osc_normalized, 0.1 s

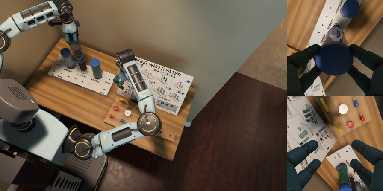R 461 -244 311, 0 0 -100, -85 52 -1, 51, tips 19 -34 131, 19 33 131, -19 34 131, -19 -33 131. L 557 98 375, -1 0 -100, 87 48 -1, 42, tips 19 28 130, 19 -30 131, -19 -27 131, -19 25 130. Base. Camera -35 -456 1322, 41 9 -91, 36 -93 8

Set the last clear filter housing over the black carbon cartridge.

[0.000, 0.000, 0.000, 0.000, 0.000, 0.000, 0.08, 0.000, 0.000, 0.000, 0.000, 0.000, 0.000, 0.000, 0.000, 0.000, 0.000, 0.000, 0.000, 0.001, 0.000, -0.006, -0.003, -0.004, 0.004, 0.52, 0.000, 0.000, 0.000, 0.000, 0.000, 0.000, 0.000, 0.000, 0.000, 0.000, 0.000, 0.000, 0.000, 0.000, 0.000]
